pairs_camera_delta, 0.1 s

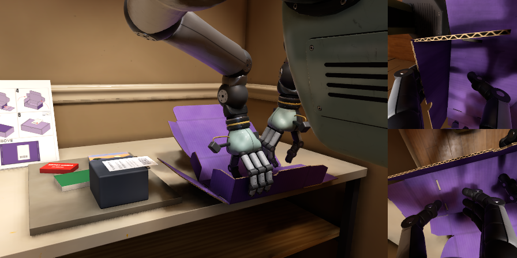R 242 81 845, -8 96 28, -95 2 -32, 40, tips 0 -30 145, 23 28 147, 0 28 146, -23 28 146. L 140 144 757, 18 98 0, -44 8 90, 57, tips 0 39 143, 23 -35 146, 0 -35 146, -23 -36 146. Base. Camera 321, 2 -98 -20

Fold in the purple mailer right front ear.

R: position x=+35 y=-25 z=+1 rotation rx=-4.1 ry=-6.4 rz=-6.7 grip=-7 thumb thumb_x=+0 thumb_y=+5 thumb_z=-1 index index_x=+0 index_y=-2 index_z=+0 middle middle_x=+0 middle_y=-3 middle_z=+0 ring ring_x=+0 ring_y=-2 ring_z=+0 | L: position x=+0 y=+10 z=-4 rotation rx=-7.4 ry=+1.1 rz=-3.4 grip=-9 thumb thumb_x=+0 thumb_y=-5 thumb_z=+1 index index_x=+0 index_y=+2 index_z=+1 middle middle_x=+0 middle_y=+2 middle_z=+0 ring ring_x=+0 ring_y=+2 ring_z=+0 | base forward=+0 left=+0 turn_left=+0.0
